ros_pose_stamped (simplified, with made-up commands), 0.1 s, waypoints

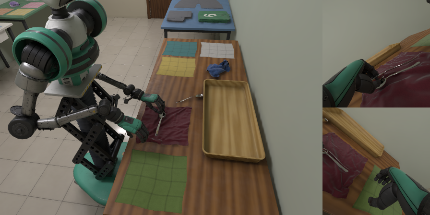R 334 -203 901, 9 1 -100, 100 0 9, 50, tips 15 14 124, 21 79 125, 4 79 125, -13 80 122, -28 81 110. L 392 66 817, 54 -20 -82, -81 11 -57, 0, tips 16 -42 123, 21 -57 125, 4 -57 124, -13 -61 122, -28 -55 110. Base. Camera 575 -858 1680, -14 74 -66, 99 15 -3
right_pose: {position: {x: 0.3343, y: -0.2029, z: 0.9013}, orientation: {x: 0.705, y: 0.708, z: 0.034, w: 0.029}}
right_gripper: {position: 0.0500}
right_thumb: {thumb_x: 0.0146, thumb_y: 0.0141, thumb_z: 0.1243}
right_index: {index_x: 0.0210, index_y: 0.0789, index_z: 0.1254}
right_middle: {middle_x: 0.0037, middle_y: 0.0792, middle_z: 0.1253}
right_ring: {ring_x: -0.0128, ring_y: 0.0802, ring_z: 0.1220}
right_little: {little_x: -0.0280, little_y: 0.0812, little_z: 0.1096}
left_pose: {position: {x: 0.3920, y: 0.0657, z: 0.8168}, orientation: {x: -0.614, y: 0.729, z: -0.263, w: 0.151}}
left_gripper: {position: 0.0000}
left_thumb: {thumb_x: 0.0160, thumb_y: -0.0424, thumb_z: 0.1231}
left_index: {index_x: 0.0208, index_y: -0.0567, index_z: 0.1251}
left_middle: {middle_x: 0.0038, middle_y: -0.0565, middle_z: 0.1245}
left_ring: {ring_x: -0.0134, ring_y: -0.0608, ring_z: 0.1219}
left_little: {little_x: -0.0277, little_y: -0.0548, little_z: 0.1096}
base: {forward: 0.0000, left: 0.0000, turn_left: 0.000}

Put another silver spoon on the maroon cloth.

right_pose: {position: {x: 0.3339, y: -0.2030, z: 0.9017}, orientation: {x: 0.704, y: 0.709, z: 0.033, w: 0.030}}
right_gripper: {position: 0.0499}
right_thumb: {thumb_x: 0.0147, thumb_y: 0.0139, thumb_z: 0.1243}
right_index: {index_x: 0.0209, index_y: 0.0782, index_z: 0.1255}
right_middle: {middle_x: 0.0038, middle_y: 0.0775, middle_z: 0.1252}
right_ring: {ring_x: -0.0128, ring_y: 0.0804, ring_z: 0.1220}
right_little: {little_x: -0.0280, little_y: 0.0813, little_z: 0.1096}
left_pose: {position: {x: 0.3918, y: 0.0658, z: 0.8108}, orientation: {x: -0.615, y: 0.728, z: -0.263, w: 0.150}}
left_thumb: {thumb_x: 0.0170, thumb_y: -0.0553, thumb_z: 0.1181}
left_index: {index_x: 0.0208, index_y: -0.0467, index_z: 0.1211}
left_middle: {middle_x: 0.0047, middle_y: -0.0535, middle_z: 0.1225}
left_ring: {ring_x: -0.0125, ring_y: -0.0597, ring_z: 0.1223}
left_little: {little_x: -0.0276, little_y: -0.0557, little_z: 0.1096}
base: {forward: 0.0000, left: -0.0003, turn_left: 0.000}
